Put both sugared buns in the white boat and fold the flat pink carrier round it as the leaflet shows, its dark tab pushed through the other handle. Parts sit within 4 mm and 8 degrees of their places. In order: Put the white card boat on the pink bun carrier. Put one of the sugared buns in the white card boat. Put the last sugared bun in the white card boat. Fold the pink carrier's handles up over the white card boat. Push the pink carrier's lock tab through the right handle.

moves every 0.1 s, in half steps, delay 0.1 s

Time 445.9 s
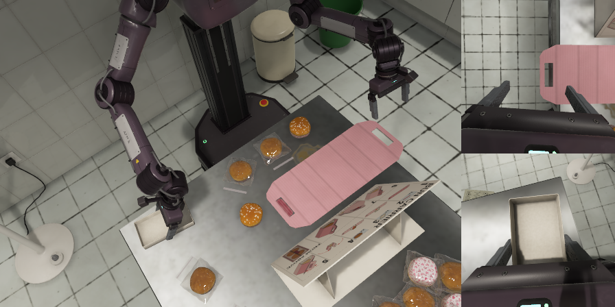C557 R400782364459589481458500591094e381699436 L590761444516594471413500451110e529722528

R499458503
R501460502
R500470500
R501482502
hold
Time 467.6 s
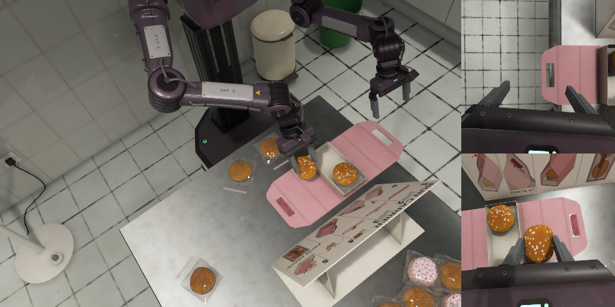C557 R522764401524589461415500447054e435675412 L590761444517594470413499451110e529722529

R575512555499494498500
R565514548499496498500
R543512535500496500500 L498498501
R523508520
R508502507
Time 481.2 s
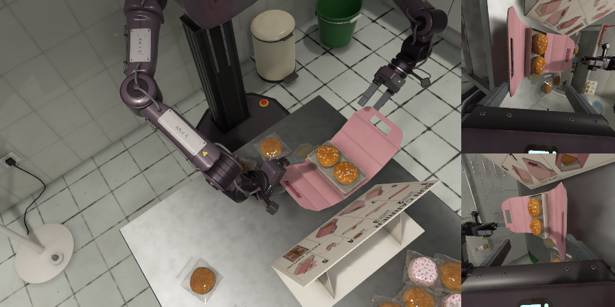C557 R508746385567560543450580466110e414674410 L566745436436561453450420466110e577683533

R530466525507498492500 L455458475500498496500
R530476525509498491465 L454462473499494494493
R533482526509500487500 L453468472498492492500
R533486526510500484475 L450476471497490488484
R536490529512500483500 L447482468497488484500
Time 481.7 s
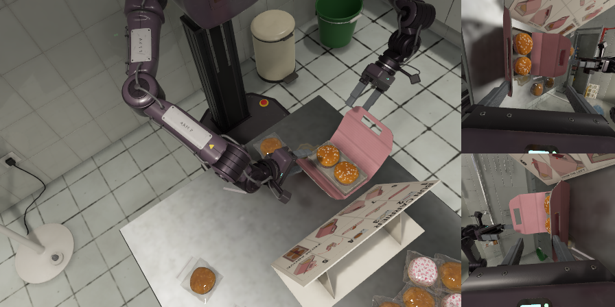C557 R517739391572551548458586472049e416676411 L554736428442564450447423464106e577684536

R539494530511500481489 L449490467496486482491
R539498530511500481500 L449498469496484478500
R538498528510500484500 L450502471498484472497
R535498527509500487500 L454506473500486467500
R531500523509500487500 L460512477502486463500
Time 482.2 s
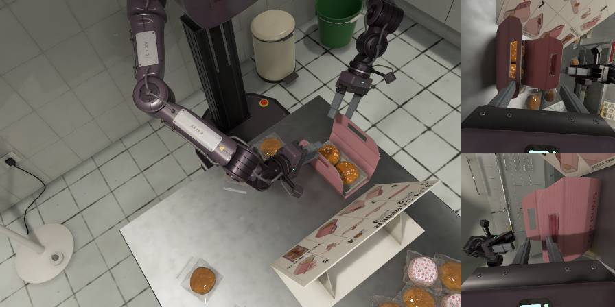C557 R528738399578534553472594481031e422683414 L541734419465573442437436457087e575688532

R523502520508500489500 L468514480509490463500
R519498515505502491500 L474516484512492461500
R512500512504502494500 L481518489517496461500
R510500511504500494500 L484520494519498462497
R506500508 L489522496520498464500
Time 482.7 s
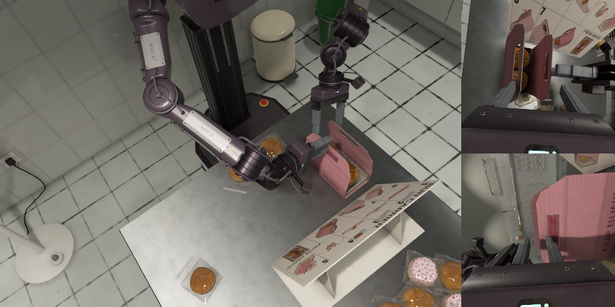C557 R534738403581524554480597487031e426686416 L533739414498586449422467447087e569686513

R503500505501500497500 L495522498521498465500
R499500503501500497500 L499518503518500469495e463474431
R495502503503502496503 L503514505516500477487e474468446
R491502500502502495503 L505508506509500487500e486474467
R488504497502502495503 L506502508504500494500e498482486
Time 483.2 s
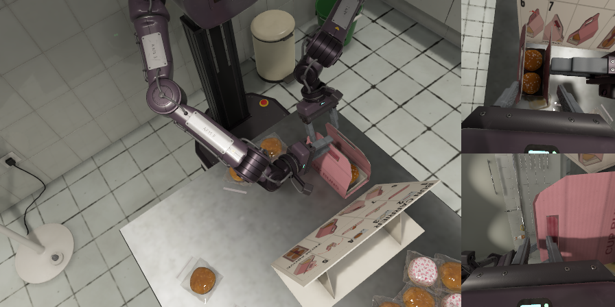C557 R534739403582520554484598489031e426688416 L533745413522591464417498444071e561680498

R492502497501502497503 L506498508e502484495
R496500500502502499503 Le503488496
R496498502 L502498504
L502500504500500500497
L501500502500500500496
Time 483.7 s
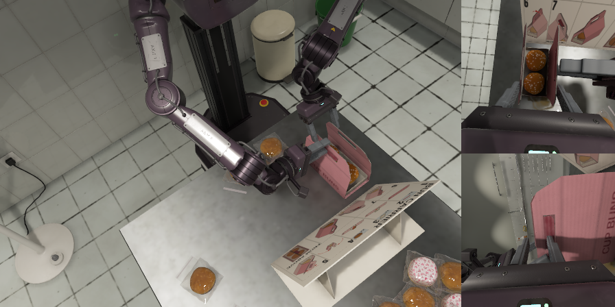C557 R532740401583517553486599491034e425688417 L534745414524591465417500444071e562678498

L499500503500500500509
L499498503
hold
hold
hold
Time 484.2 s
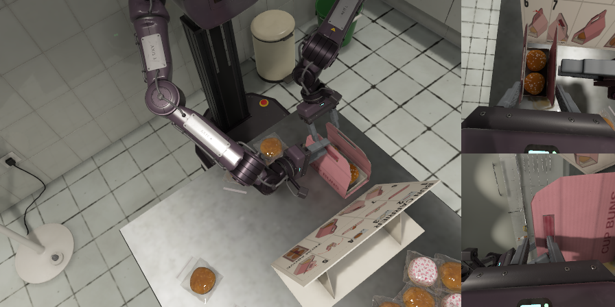C557 R532740401583517553486599491034e425688417 L534745414524591465417500444070e562678497

L499498503500500500497
hold
L499498503500500500496
L501498502500500500509
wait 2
L500498504
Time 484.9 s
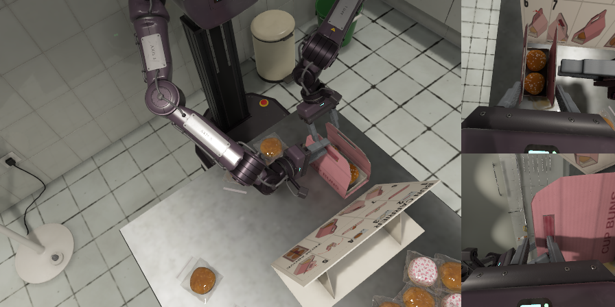C557 R532740401583517553486599491034e425688417 L534745414524591465417500444066e562678497

L497500504500500500490
R499498503 L494504501500498500490e497492493
R497500499501502497503 L493506499500498500490e496490491
R496502497502502495500 L496506502500498500490
R496504495502502495505 L499506503500500500490
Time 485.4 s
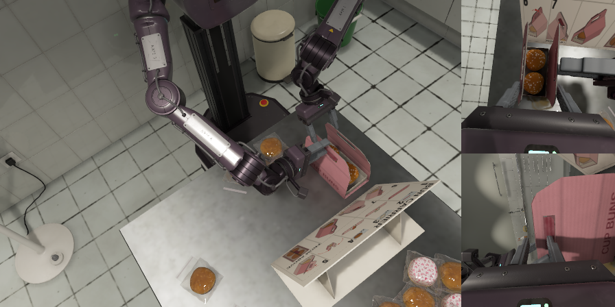C557 R532740400583516553487599491034e426689417 L533746414524591466418500443060e561676496

R495502494502504495500 L499508503500500500490
R495502494502504495503 L499510503500500500490
R494504492502504495500 L499510503498500501490
R495502494504504494503 L500510504498500501490
R493502495505504496500 L502512504500500500490
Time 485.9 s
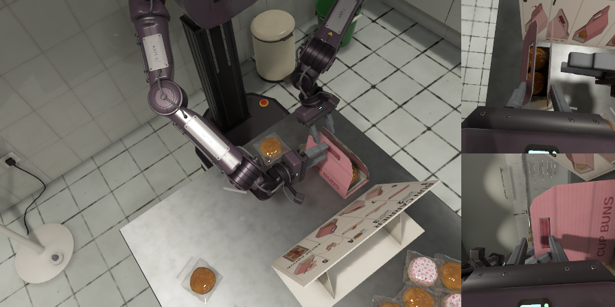C557 R530742398586510551492599494045e427690418 L533748414524591465418500443047e561678497

R496500497503502496500 L501512502500500500490
R497500499 L499510503500500500490
L500512504500500500490
R499498503 L502514504500500500490
L501512502
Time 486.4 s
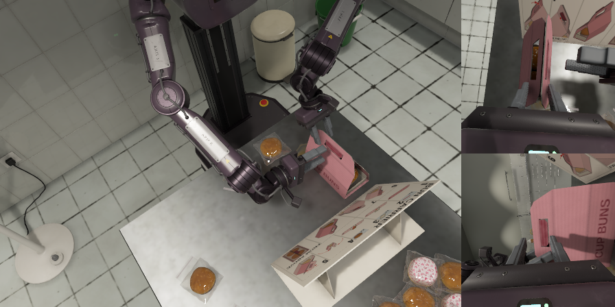C557 R530742396587507550494600496045e428690418 L532752414524591465418500443032e561679497

L501512502500500500490
L501516502500500500490
L501514502500500500491
L502514504
L502514504
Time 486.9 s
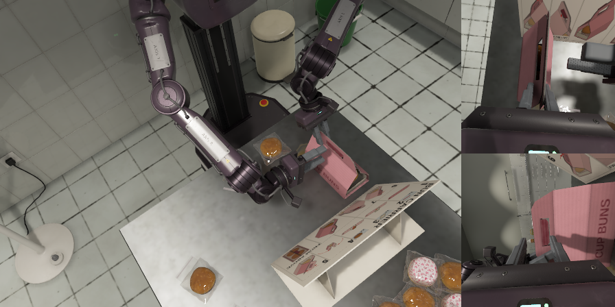C557 R530742396587507550494600496045e428690419 L532754413524590465418500443019e561680497

L503512505
L502508504500500500495
L502508504500500500495
hold
hold
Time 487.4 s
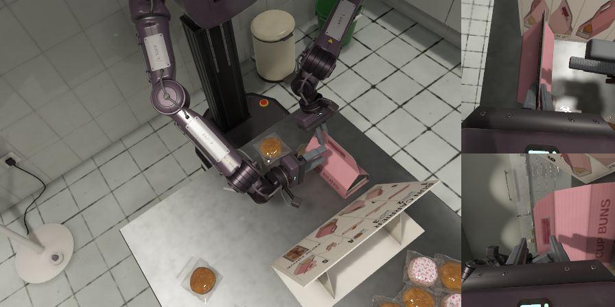C557 R530742396587507550494600496045e428690418 L533755414524590465418499443007e561680498

hold
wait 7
L498502501502500499540
L495498498502500499540
L496496500502502499540
L499494503502502499540
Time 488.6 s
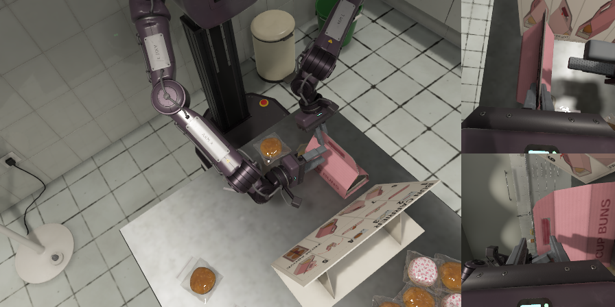C557 R530742396587507550494600496045e428690418 L532755413524591465418499443007e560680497

L503492505502500499540
L505492506500500500540
L508490507500500500532
L509486509
L509480509
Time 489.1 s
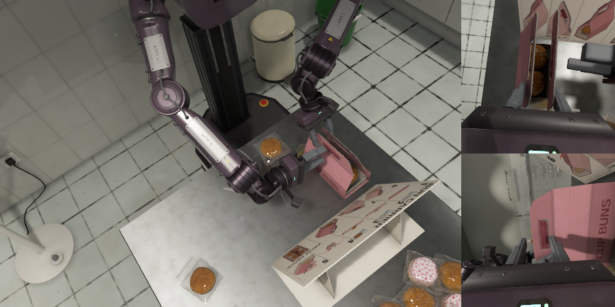C557 R530742396587507550494600496045e428690418 L533753414524591465418500443062e561679497

L508472507
L504464505
L502462504e505476493
L500476504e503480492
hold
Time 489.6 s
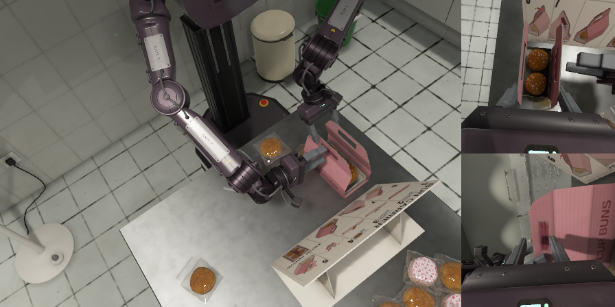C557 R530742396587507550494600496045e427691418 L534745415524591465418500443070e563675497

L499498503
L501498502
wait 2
L503498501
L505498502
hold
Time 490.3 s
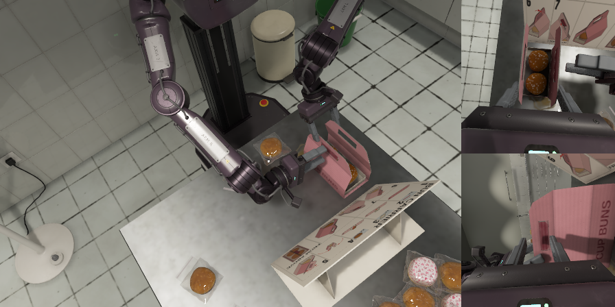C557 R530742396587507550494600496045e427691418 L535745415524591466418500443070e563675497

hold
L497502504500500500460
L495504504500502500490
R500498504 L495506504500502500490
R501498506 L499508503500500500490
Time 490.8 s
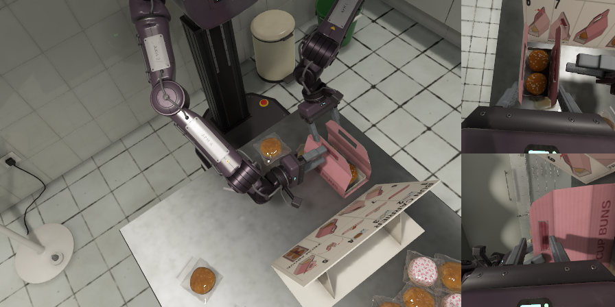C557 R530743396587507550494600496045e427691418 L534746415524591465417500444062e563675498

L499508503500500500490
R501498506500502500500 L499508503500500500490
L500510504500500500490
R501496506 L500512504500500500490
R501496506 L501512502500500500460
